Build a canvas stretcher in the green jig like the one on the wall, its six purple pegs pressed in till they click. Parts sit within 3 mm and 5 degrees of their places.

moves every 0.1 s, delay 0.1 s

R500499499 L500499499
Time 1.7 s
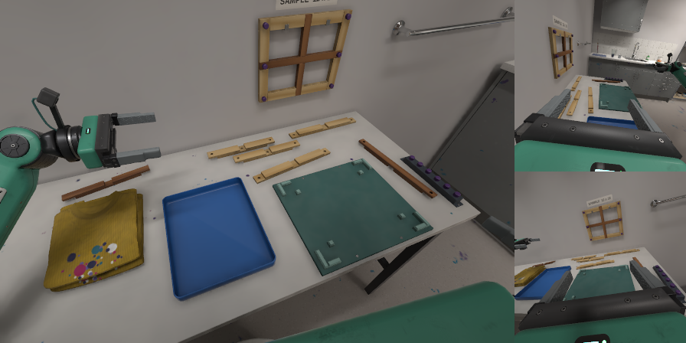C546 R605583306451510587587504549110e599630190 L447575350593511535535506407110e364615256

Le492490498
Le480475495
Le475466494
Le477465495
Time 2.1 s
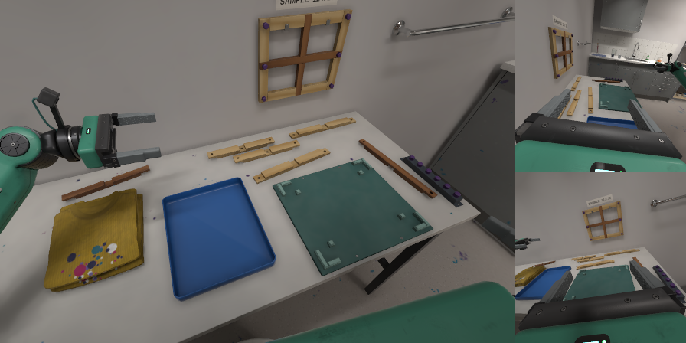C546 R605583307451510587587504549110e599630190 L447575350593511535535506406110e359610255

Le480465496
Le483466497
L499499499e486467498
Le488469498
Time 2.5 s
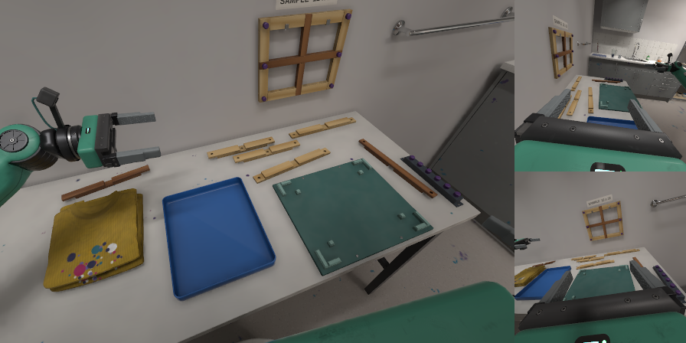C546 R605582307451510587587504549110e600630190 L448575350593511535535506406110e351594254

Le490470499
Le492472500
Le493473500
L500499499500499500500e495473501
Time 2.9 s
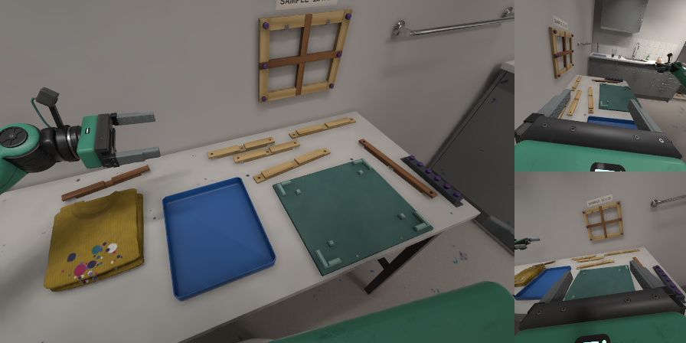C546 R605583307451510587587504549110e599630190 L447575350593511535534506406110e346581253

Le496474501
L500499499e497474502
Le498483501
hold
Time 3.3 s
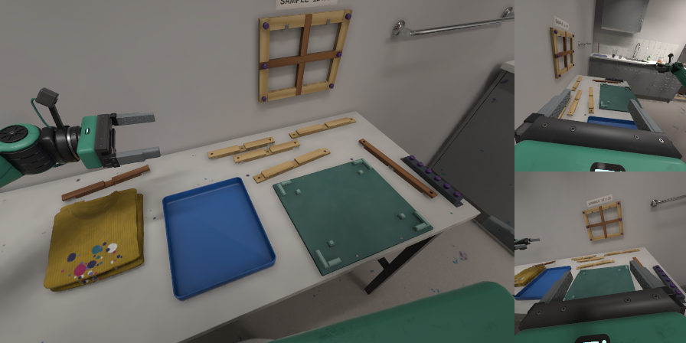C546 R605582307451510587587504549110e599630190 L447575350593510536535506407110e344569253

hold
hold
L500499499 B501497500
B503489500
B505478500
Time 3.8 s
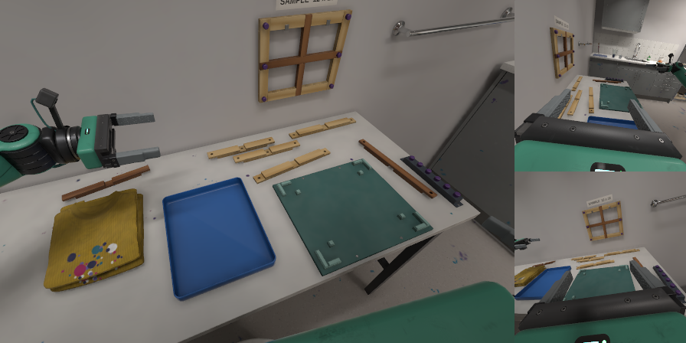C546 R605582307451510587587504549110e600630190 L447575350593510536535506407110e344568253

B508466500
B511456500
B513449500
B514443499
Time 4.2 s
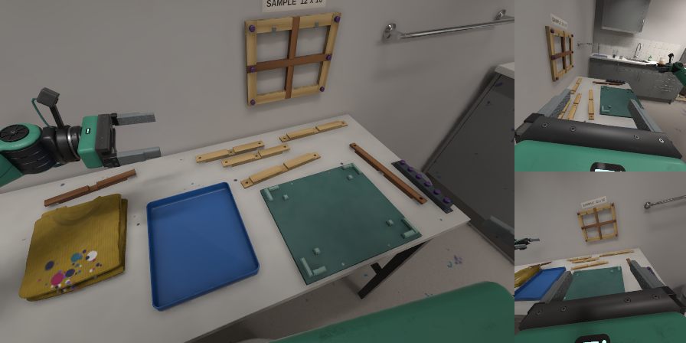C546 R606583307451510587587504549110e600630190 L448575350593510536535506407110e344568254

B515439499
B515438500
B515439500
B514443499
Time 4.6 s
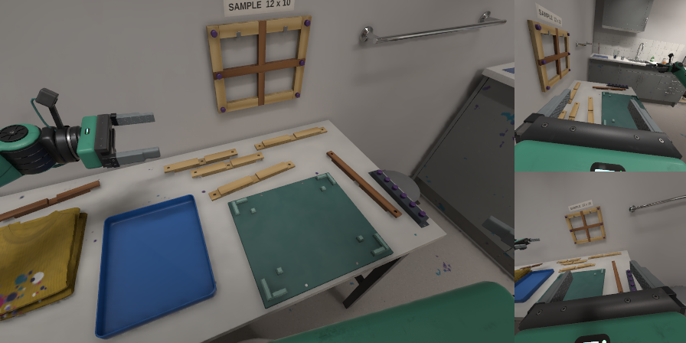C546 R605583307451510587587504549110e599630190 L447575350593511536535506407110e344568253

B513449499
B511457500
B508466500
B505477500
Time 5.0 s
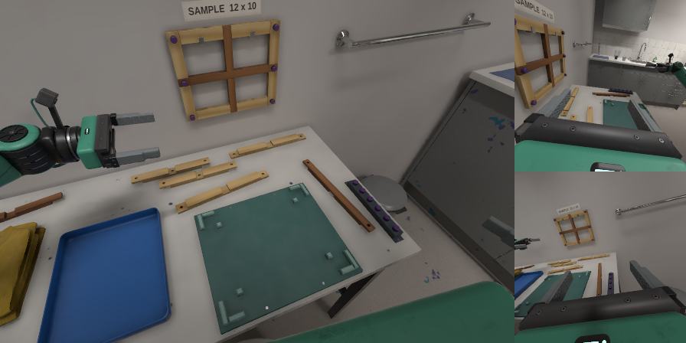C546 R605583306451510586587504549110e599630189 L447575350593511536535506407110e343568253

B503489500
hold
hold
hold
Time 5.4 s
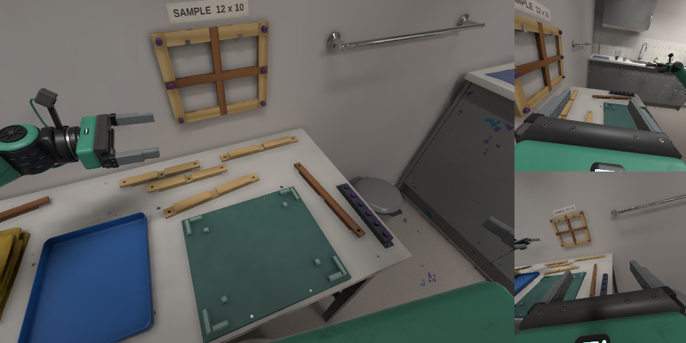C546 R605583306451510586587504549110e599630189 L447575350593511536535506407110e343568253

hold
hold
Le501508500
Le501516498
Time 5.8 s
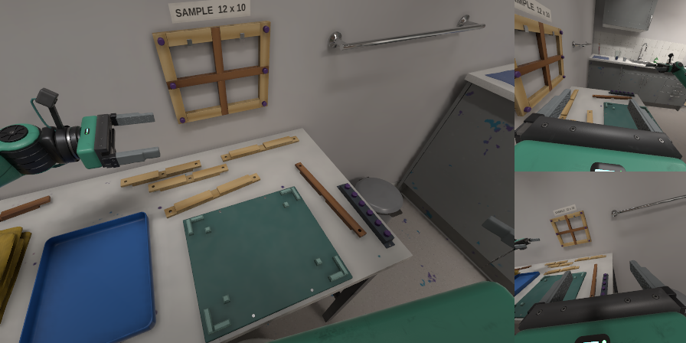C546 R605583307451510587587504549110e599630190 L447575350593511536535506407110e344568253

Le503519500
Le504522500
Le505524500
Le506525500
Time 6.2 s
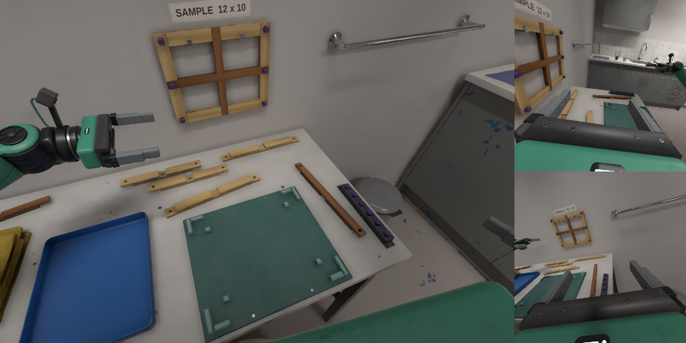C546 R605583307451510587587504549110e599630190 L447575350593511536535506407110e345576253

L501499498e506525499
Le508526501
Le509527501
Le508520502
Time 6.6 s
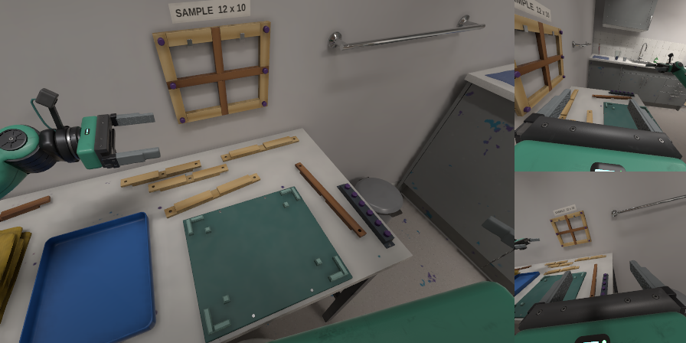C546 R605583307451510587587504549110e599630190 L447575350593511536535506407110e348587253

hold
hold
hold
L505512502498499504460
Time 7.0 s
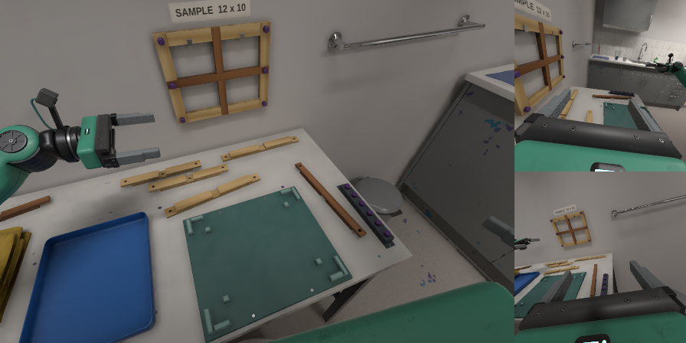C546 R605583307451510587587504549110e599630190 L447575350593511536535506407110e349592253

L509526504496498508460
L512534505494498512460
L513538506493497514460
L512539506492496515477
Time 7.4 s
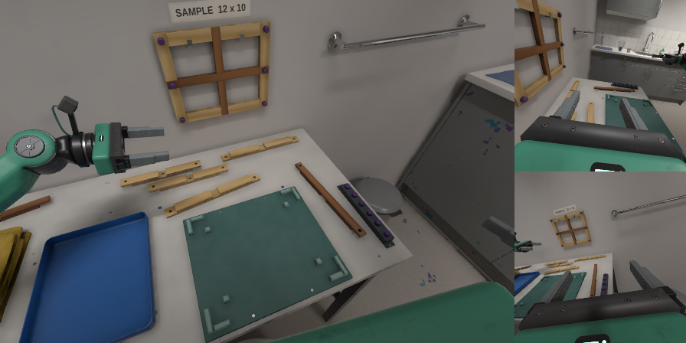C546 R605583307451510587587504549110e599630190 L450584352590522537537505407069e350590256

L511539505492496516500
L511538505492496516500
L512538505492496515500
L511538505491496515500
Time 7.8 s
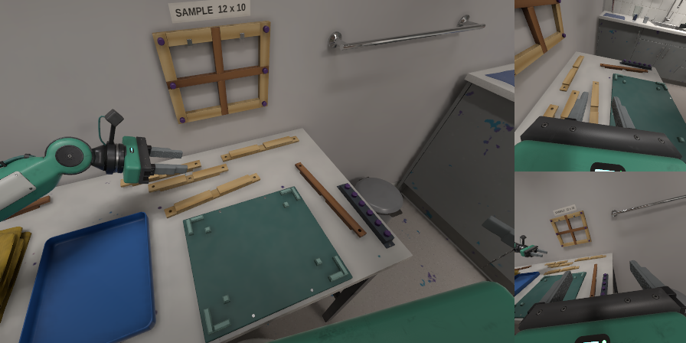C546 R605583307451510587587504549110e599630190 L456602355580546538541503409046e351584263

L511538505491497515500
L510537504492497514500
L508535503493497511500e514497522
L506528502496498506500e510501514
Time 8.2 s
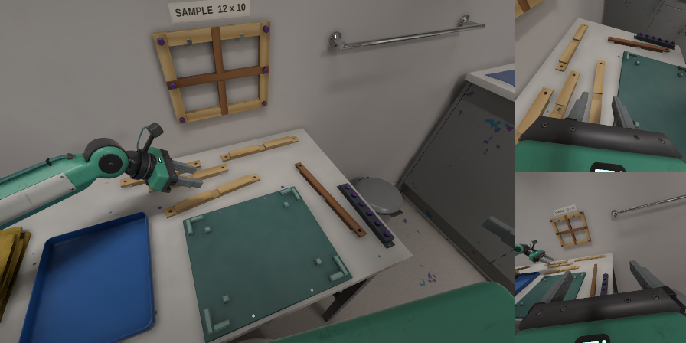C546 R605583306451510587587504549110e599630189 L461619357566567535546501411046e357582274

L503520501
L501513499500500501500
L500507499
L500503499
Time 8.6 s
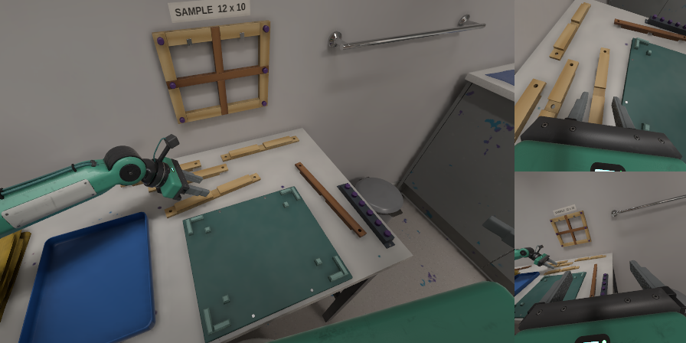C546 R605582306451510587587504549110e599630189 L462629358561572533547500412046e360584277

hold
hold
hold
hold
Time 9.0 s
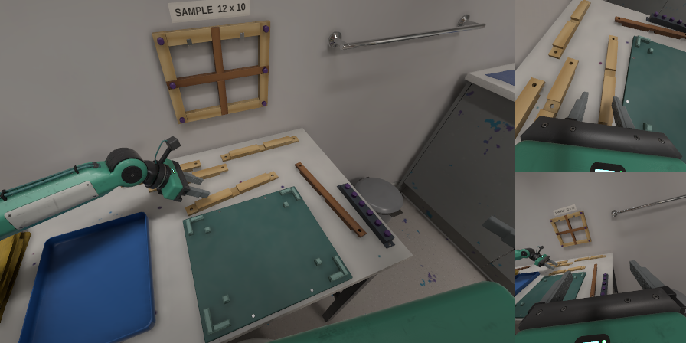C546 R605583306451510587587504549110e599630189 L462630358561572533547500412046e360584278

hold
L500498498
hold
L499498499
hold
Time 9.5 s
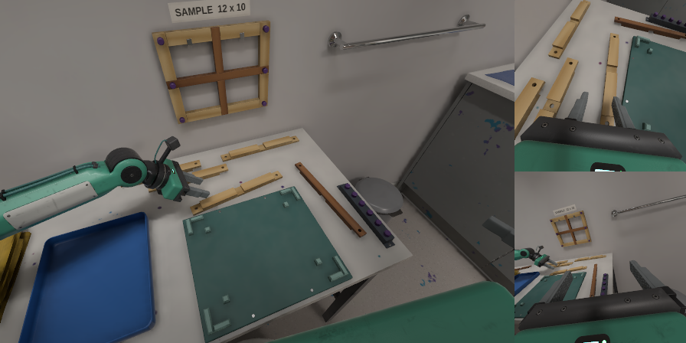C546 R605583306451510587587504549110e599630189 L462630358561572533547500412046e360584277

L500499499
L502498499
L509494500
L519489502
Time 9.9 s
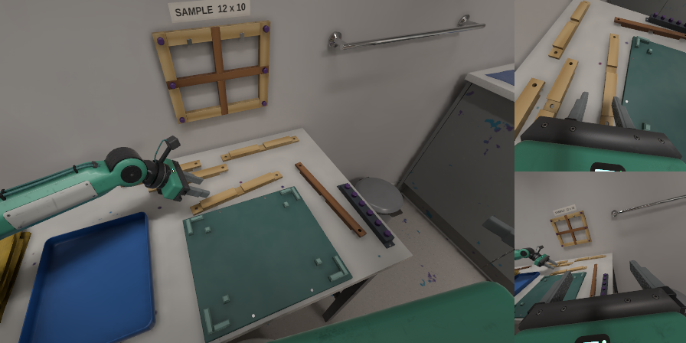C546 R605583306451510587587504549110e599630190 L463629358561572533547500412046e360584277

L529491504
L536497505e524522518
L533504504501500500500e527541510
L524508503501499499500e525543503
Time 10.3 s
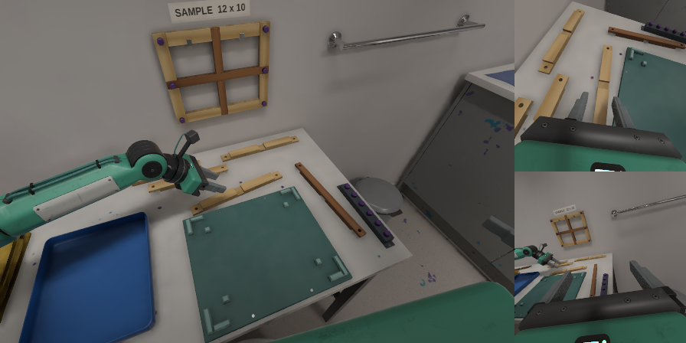C546 R605583306451510587587504549110e599630189 L476627360561572533547500412046e367588284

L513508501e516527500
L505507500e507511500
L501504499
hold
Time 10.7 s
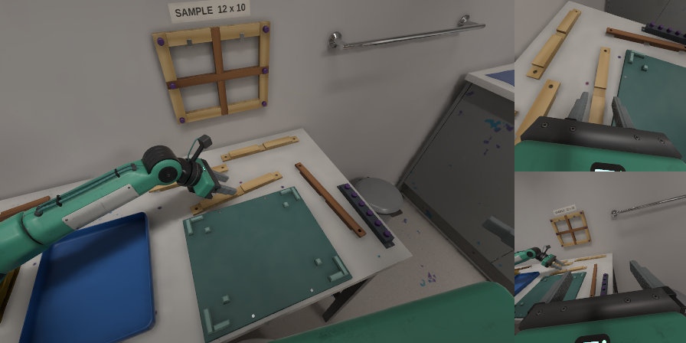C546 R605583306451510587587504549110e599630189 L481631361561571534548501412046e374600285

hold
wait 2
L499507500
L499514500
L500516499
